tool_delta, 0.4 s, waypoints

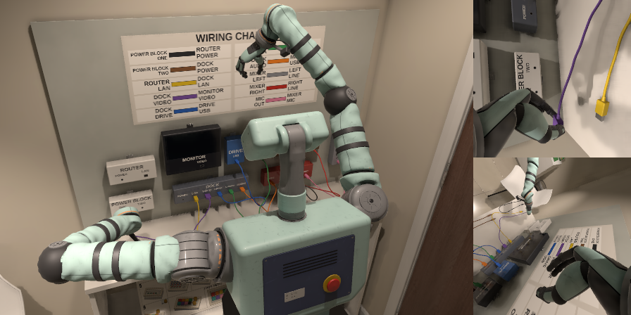R 52 301 1118, 13 84 52, -98 19 -6, 31, tips 13 17 105, 17 61 105, 4 61 105. L -427 834 954, -64 76 6, -9 0 -100, 7, tips 12 -26 104, 13 -55 105, 5 -37 53. Base. Camera 921, 0 48 88, 100 -1 0

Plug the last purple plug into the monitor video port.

R500500500500500500500t500499499i500500500 L481495468503499504493t502488496i502512496m500500500
